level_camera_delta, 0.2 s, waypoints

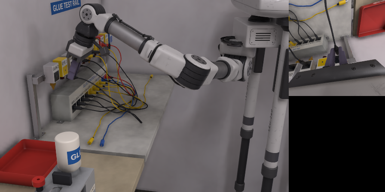R -248 351 1123, -38 92 7, -20 0 -98, 13. Base. Camera 573, 0 36 93, 100 1 0

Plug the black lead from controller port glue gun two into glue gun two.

R488500503500500500487 B500500500
